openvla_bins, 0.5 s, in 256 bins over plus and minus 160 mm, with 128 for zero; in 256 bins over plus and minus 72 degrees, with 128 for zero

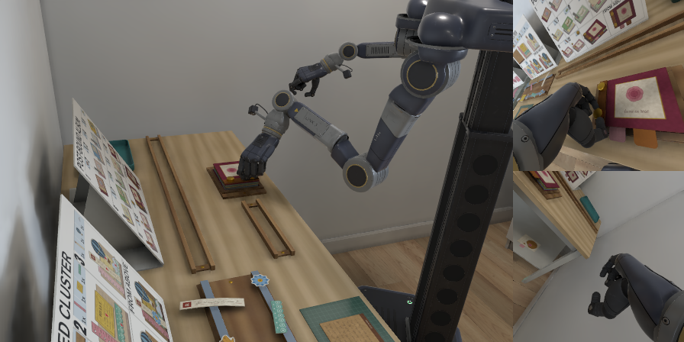R 161 -280 1709, -32 71 62, -92 -7 -39, 20, tips 16 23 106, 17 72 107, 6 44 74, -10 40 66, -21 39 59. L -13 24 1321, -5 90 44, 67 -29 68, 8, tips 17 -29 106, 18 -62 107, 7 -43 73, -10 -40 64, -21 -39 58. Base. Camera 639, 4 -90 -44

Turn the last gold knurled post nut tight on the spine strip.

128 128 128 128 128 128 51 128 128 128 128 128 128 128 128 128 128 128 128 128 128 128 127 128 128 123 220 173 0 129 126 127 129 130 127 128 128 124 128 128 125 128 128 126 128 128 128
